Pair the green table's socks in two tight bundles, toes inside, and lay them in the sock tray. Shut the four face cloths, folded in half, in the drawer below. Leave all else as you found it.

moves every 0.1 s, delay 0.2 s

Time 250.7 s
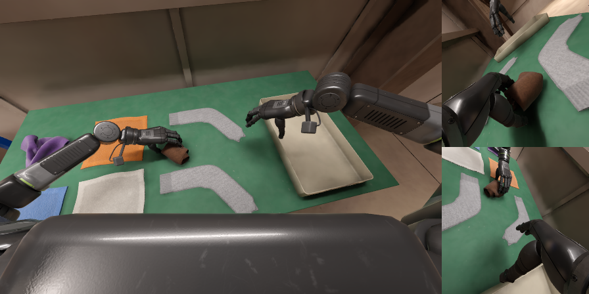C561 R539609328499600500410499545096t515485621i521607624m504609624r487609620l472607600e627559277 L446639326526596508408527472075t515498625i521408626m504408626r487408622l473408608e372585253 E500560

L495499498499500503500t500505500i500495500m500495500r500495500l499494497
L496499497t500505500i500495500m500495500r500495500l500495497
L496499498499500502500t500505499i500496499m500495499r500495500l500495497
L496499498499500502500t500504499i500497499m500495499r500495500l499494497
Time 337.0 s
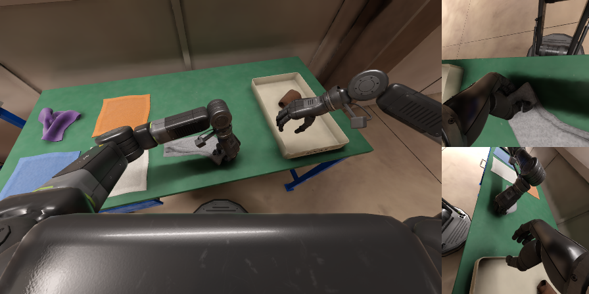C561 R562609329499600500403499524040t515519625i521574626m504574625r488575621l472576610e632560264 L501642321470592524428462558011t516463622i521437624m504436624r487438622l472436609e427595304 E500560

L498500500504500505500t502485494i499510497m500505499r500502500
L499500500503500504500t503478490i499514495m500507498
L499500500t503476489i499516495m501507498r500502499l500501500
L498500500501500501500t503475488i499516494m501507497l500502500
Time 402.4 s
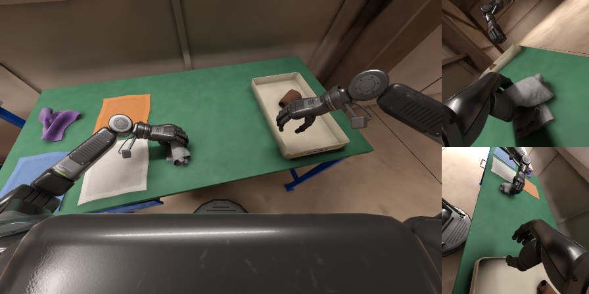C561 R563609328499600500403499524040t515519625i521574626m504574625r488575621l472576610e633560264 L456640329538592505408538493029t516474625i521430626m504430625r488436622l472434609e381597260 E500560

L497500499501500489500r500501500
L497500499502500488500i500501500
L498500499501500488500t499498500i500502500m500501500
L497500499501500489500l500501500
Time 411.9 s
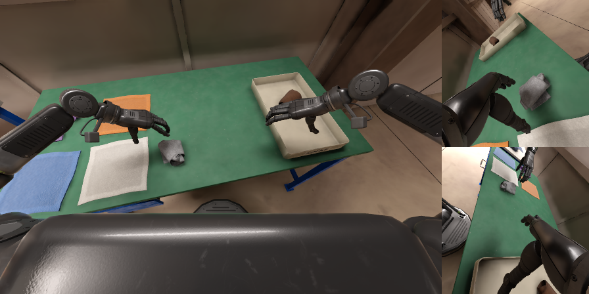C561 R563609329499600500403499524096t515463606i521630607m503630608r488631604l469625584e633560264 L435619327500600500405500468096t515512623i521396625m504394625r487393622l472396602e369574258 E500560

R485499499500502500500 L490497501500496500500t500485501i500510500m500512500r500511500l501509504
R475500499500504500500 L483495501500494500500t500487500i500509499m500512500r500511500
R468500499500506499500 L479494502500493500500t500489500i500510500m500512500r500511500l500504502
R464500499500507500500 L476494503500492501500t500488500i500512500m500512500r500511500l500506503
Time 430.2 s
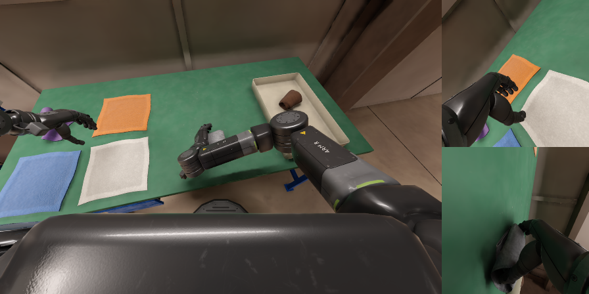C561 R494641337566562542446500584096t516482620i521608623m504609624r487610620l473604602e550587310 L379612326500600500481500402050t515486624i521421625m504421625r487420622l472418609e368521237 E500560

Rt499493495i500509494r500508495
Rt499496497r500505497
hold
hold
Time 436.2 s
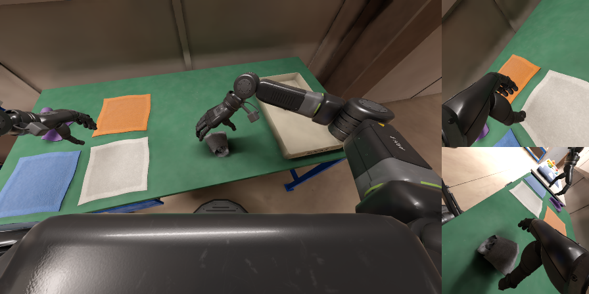C561 R497625334501600500405500470096t515475616i521617617m504618618r487619614l472616593e588575309 L379612326500600500481500402050t515486624i521421625m504421625r487420622l472418609e368521237 E500560

R501523500
R501524500
R501523499
R501523499
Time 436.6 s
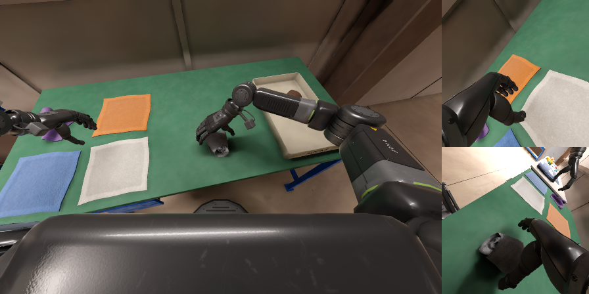C561 R497633334501600499404501472096t515476616i521618617m504619618r487619614l472616593e587579308 L379612326500600500481500402050t515486624i521421625m504421625r487420622l472418609e367521237 E500560

R502518500
R501514500
Re499500500
hold
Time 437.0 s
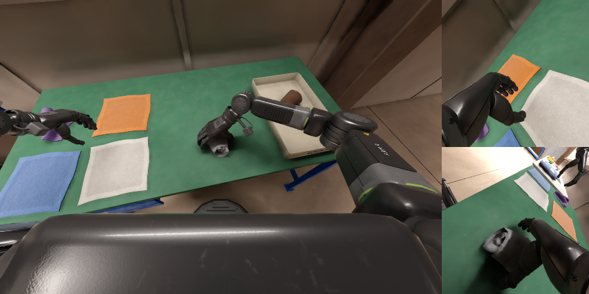C561 R497642333501600499404501472096t515476616i521618617m504619618r487619614l472616593e585583306 L379612326500600500481500402050t515486624i521421625m504421625r487420622l472418609e368521237 E500560

R501499500
hold
hold
R501498499t500505503i500495503m500494503r500494504l500496503
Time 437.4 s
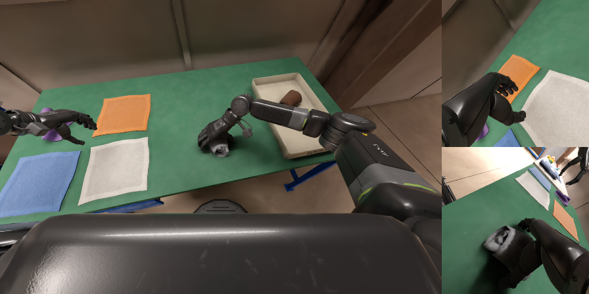C561 R497644334501600500404501472096t515476616i521618617m504619618r487619614l472616593e585584306 L379612326500600500481500402050t515486624i521421625m504421625r487420622l472418609e367521237 E500560

R501497499t500508505i500492505m500491505r500492505l500493505
R501496500t500511506i500488507m500487506r500487506l500490508
Rt500509504i500493504m500495503r500494503l500494505
Rt500506503i500494503m500496502r500496502l500495504
Rt500502501i500498501m500501500r500498501
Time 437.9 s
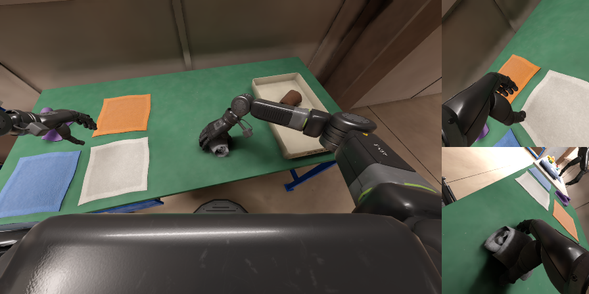C561 R497643334501600500404501472096t515483621i521610622m504610623r487610619l471609599e585583306 L379612326500600500481500402050t515486624i521421625m504421625r487420622l472418609e367521237 E500560

Rt500506502i500498501m500499500r500494501l501496503
Rt500503501i500495501m500496501r500497500
Rt500503501m500490501r500495500l500497502
Rt500505500i500495500m500494500r500495500l500497502
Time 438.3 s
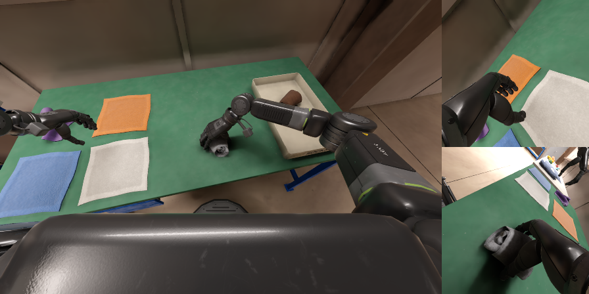C561 R497643334501600500404501472096t515490624i521605625m504607625r487605622l472603603e585583306 L379612326500600500481500402050t515486624i521421625m504421625r487420622l472418609e367521237 E500560

Rm500495500r500495500
Rt500502500i500501500m500499500r500496500l500497501
Rt500504501i500498500m500497500r500494500l500496502
Rt500509502i500494501m500495500r500494500
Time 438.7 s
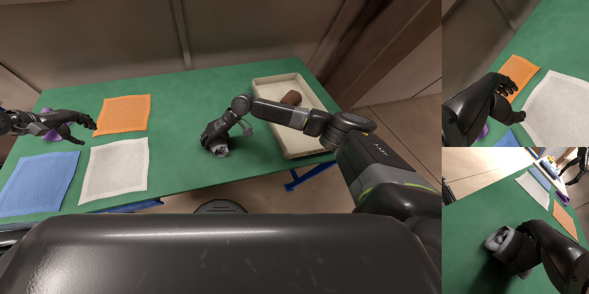C561 R497643334501600500404501472087t515496625i521597625m504599625r487598622l472597606e585583306 L379612326500600500481500402050t515486624i521421625m504421625r487420622l472418609e367521237 E500560

Rt500511501i500492501
hold
Rt500505500i500497500m500498500r500499500l500499500
Rt500504500i500497500m500497500r500497500l500498501
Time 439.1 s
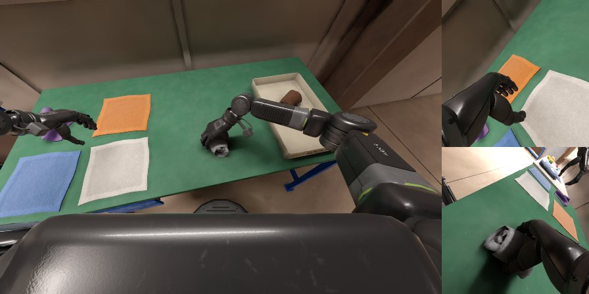C561 R497643334501600500404501472075t515504626i521593626m504594625r487592621l473593608e585583306 L379612326500600500481500402050t515486624i521421625m504421625r487420622l472418609e367521237 E500560

Rt500504500m500497500l500498501
Ri500497500m500497500r500497500l500498501
Rt500503499i500497499m500497500r500497500l500497501
Rt500503499
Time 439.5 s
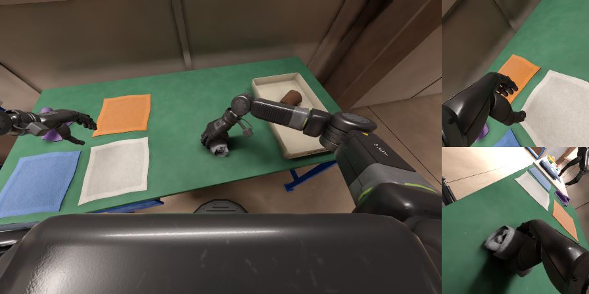C561 R497643334501600500404501472065t515510626i521588626m504591625r487589621l472591609e585583306 L379612326500600500481500402050t515486624i521421625m504421625r487420622l472418609e367521237 E500560

Rt500504499i500497500m500497500r500496500l500496500
Rt500507499i500494500m500493500r500493500l500493500
Rt500507499i500493500m500493500r500493500l500493500
Rt500507499i500493499m500493499r500493500l500494500
Rt500508499i500492499m500493499r500493500l500494500
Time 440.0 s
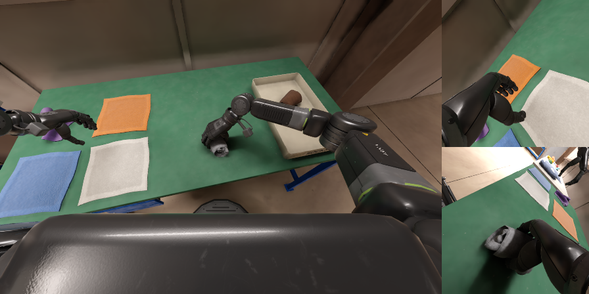C561 R497643334501600500404501472052t515516624i521582626m504584625r487582621l473583609e585583306 L379612326500600500481500402050t515486624i521421625m504421625r487420622l472418609e367521237 E500560

Rt500507499i500493499m500493500r500493500l500494500
Rt500507499i500494499m500494500r500494500l500495500
Rt500506499i500494500m500495500r500494500l500495500
Rt500504500i500496500m500496500r500495500l500495500
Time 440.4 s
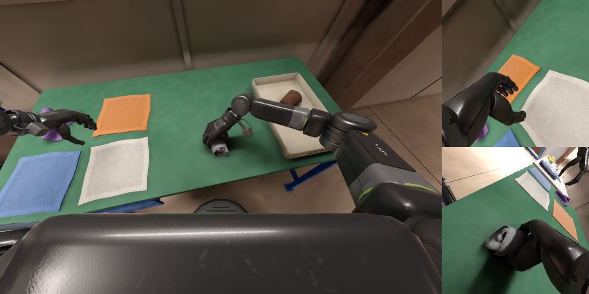C561 R497643334501600500404500472035t516524623i521573625m504575625r488574621l472575609e585583306 L379612326500600500481500402050t515486624i521421625m504421625r487420622l472418609e367521237 E500560

Rt500501500m500497500r500496500l500496500
Rt500499500m500497500r500496500l500496500
R501496499t500498500i500499500
R501491499
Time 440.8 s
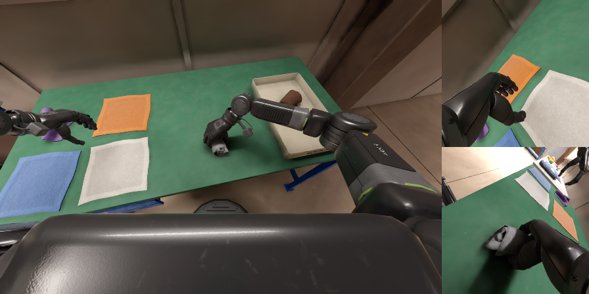C561 R497643334501600500404501472029t516526623i521570625m504571625r488568622l472570609e585583307 L379612326500600500481500402050t515486624i521421625m504421625r487420622l472418609e367521237 E500560

R501484500t500499500
R501477500r500499500
R501473500t500499500
R502472500500501500500t500499501i500501501m500501501
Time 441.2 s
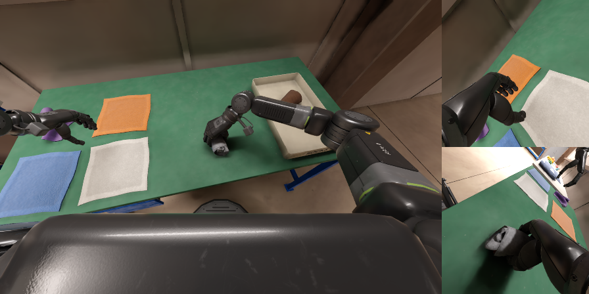C561 R497639334501600500404501472031t515524624i521569625m504569625r488566622l472568610e586582307 L379612326500600500481500402050t515486624i521421625m504421625r487420622l472418609e367521237 E500560

R505473500500502500500
R508474501500503501500l500499500
R513475502500504501500t500501500i500498500m500498500r500499500l500498500e514486499
R518476502500504500500t500502500r500498500
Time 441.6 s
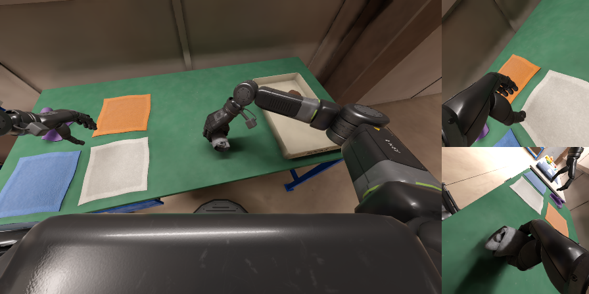C561 R498629334501600500404501473033t515522624i521571626m504570626r488565622l472568610e588578308 L379612326500600500481500402050t515486624i521421625m504421625r487420622l472418609e368521237 E500560

R521477502500504500500l500498500
R524478503500503500500i500498500m500499500
R525481504500503500500t500502500m500499500r500499500
R522485503500503500500r500499500l500499500
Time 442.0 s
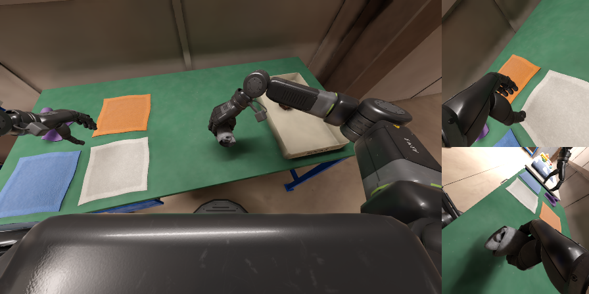C561 R504621335500600500402500478030t515523625i521569626m504568626r488563622l472565610e594573307 L379612326500600500481500402050t515486624i521421625m504421625r487420622l472418609e367521237 E500560

R516490502m500499500r500498500
R508495501t500502500i500498500m500498500l500498500
hold
Rr500499500
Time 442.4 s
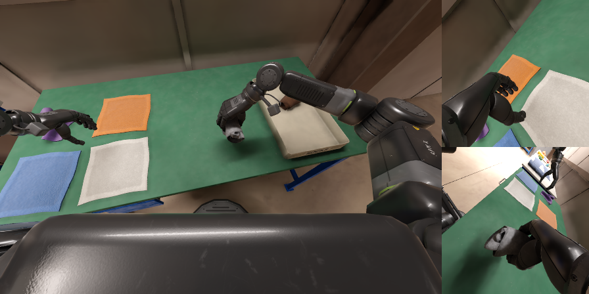C561 R511615336500600500402500481028t516524625i521568626m504567626r488562622l472564610e600570304 L379612326500600500481500402050t515486624i521421625m504421625r487420622l472418609e367522237 E500560

Rt499502500i500498500m500499500r500498500l500499500
Rm500499500
Rt500502499i500498499l500499500
Rt500503499i500498499m500498499r500498500l500498500
Rm500498500
Rt500502500
hold
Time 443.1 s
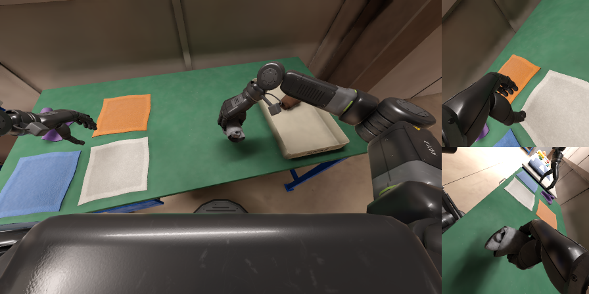C561 R511615336500600500402500481022t515527624i521565625m504564625r487559622l472561610e600570304 L379612326500600500481500402050t515486624i521421625m504421625r487420622l472418609e367522237 E500560

hold
R509498502500502500500
R518496505500505500500
R530494509500508501500
R537493511500510501500
R541493513500512500500e526491481
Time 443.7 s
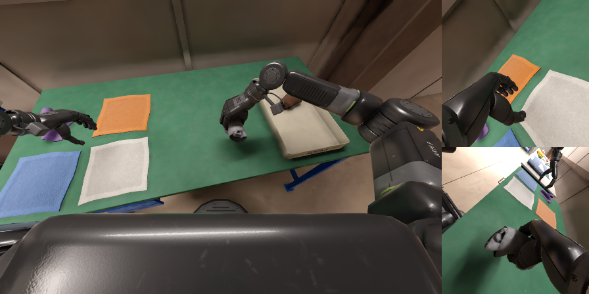C561 R514615337500600500401500484022t515528624i521565625m504563626r488558622l472560609e603569302 L379612326500600500481500402050t515486624i521421625m504421625r487420622l472418609e368522237 E500560

R542494513500512500500e524490482
R541495513500512500500
R541497514500512500500
R541496514500512500500
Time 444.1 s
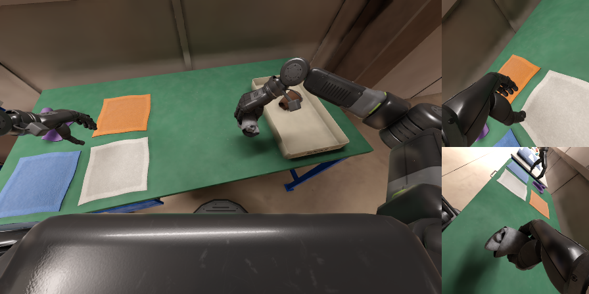C561 R528613341500600500400500498022t515528624i521565625m504563626r488558622l472560609e611567296 L379612326500600500481500402050t515486624i521421625m504421625r487420622l472418609e367522237 E500560

R542498514500512499500
R542498514500512499500
R542499514500512500500
R544499516500512500500
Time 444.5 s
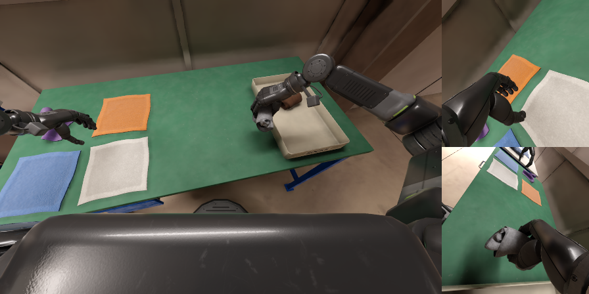C561 R543611346500600500401500514022t515528624i521565625m504563626r488558622l472560609e619565288 L379611326500600500481500402050t515486624i521421625m504421625r487420622l472418609e367522237 E500560

R546501517500512500500e511494486
R548502519500513500500e509494488
R549503519500513500500e508495489
R546504518500513500500
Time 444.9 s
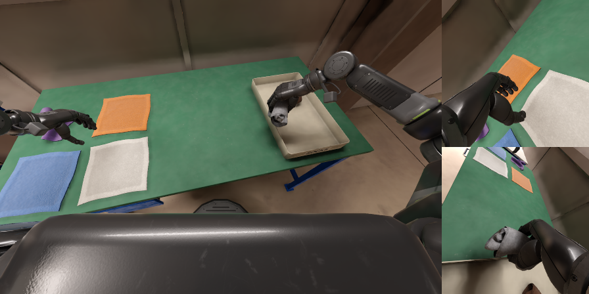C561 R559611352500600500404500529021t515528624i521565625m504563626r488558622l472560609e623563282 L379611326500600500481500402050t515486624i521421625m504421625r487420622l472418609e367522237 E500560

R542505516500513499500
R534506513500513499500
R527509509501512500500
R519519504501509500500
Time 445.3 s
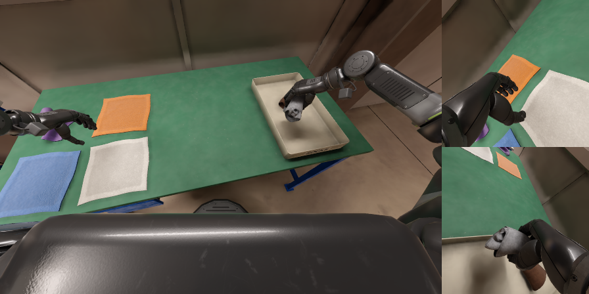C561 R577613359500600500411500546021t515528624i521565625m504563626r488558622l472560609e626562279 L379611326500600500481500402050t515486624i521421625m504421625r487420622l472418609e367522237 E500560

R513528501500507500500
R507533499500504500500
R504528499500503500500
R501517498
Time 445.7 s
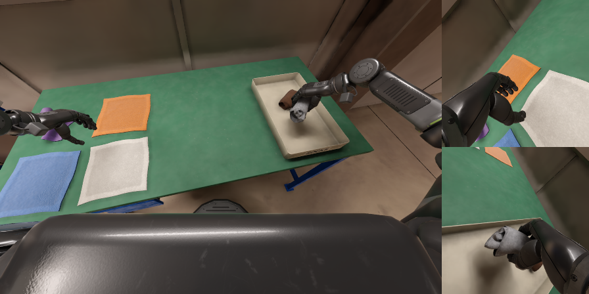C561 R585620361500600500418500557021t515528624i521565625m504563626r488558622l472560609e627564276 L379611326500600500481500402050t515486624i521421625m504421625r487420622l472418609e367522237 E500560

hold
hold
hold
hold
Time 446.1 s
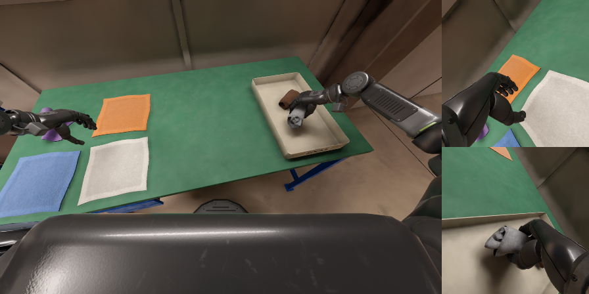C561 R586628361500600500419500559021t515528624i521565625m504563626r488558622l472560609e626567276 L379611326500600500481500402050t515486624i521421625m504421625r487420622l472418609e367522237 E500560

hold
R502502499
R504505498500501500500
R506509496
R508512495
R509512494
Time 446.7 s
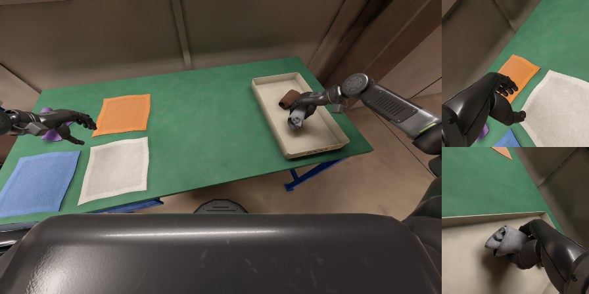C561 R587629360500600500419500559021t515528624i521565625m504563626r488558622l472560609e627567275 L379611326500600500481500402050t515486624i521421625m504421625r487420622l472418609e367522237 E500560

R510512494
R510511493e503499495
R510511493
R511510492
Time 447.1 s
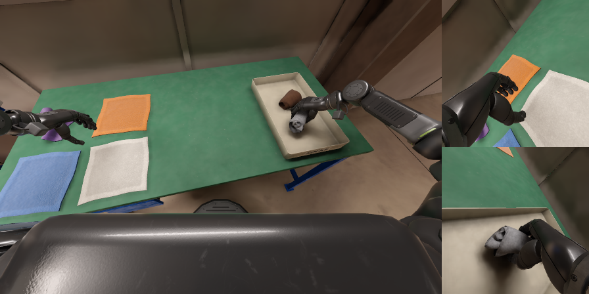C561 R590634358500600500420500559021t515528624i521565625m504563626r488558622l472560609e627568273 L379611326500600500481500402050t515486624i521421625m504421625r487420622l472418609e367522237 E500560

R511509492
R512509491
R512508491
R513507491
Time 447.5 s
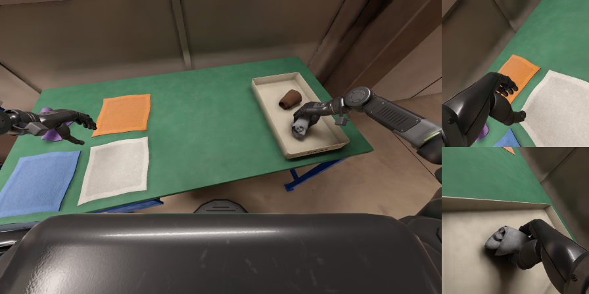C561 R594638355500600500420500559021t515528624i521565625m504563626r488558622l472560609e628568271 L379611326500600500481500402050t515486624i521421625m504421625r487420622l472418609e367522237 E500560

R512506492
R510505493
R508505494
hold
